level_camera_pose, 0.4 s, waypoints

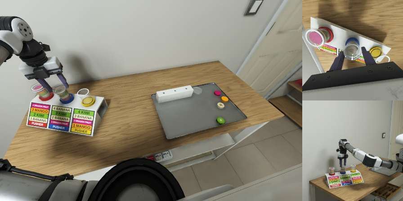R -402 348 383, -1 100 1, 91 0 41, 53. Base. Head -15 49. Camera 506, 0 75 66, 100 0 0
R399587346499600501591500541053 B500500500 E500500

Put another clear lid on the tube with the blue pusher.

R399586346499600501591500541048
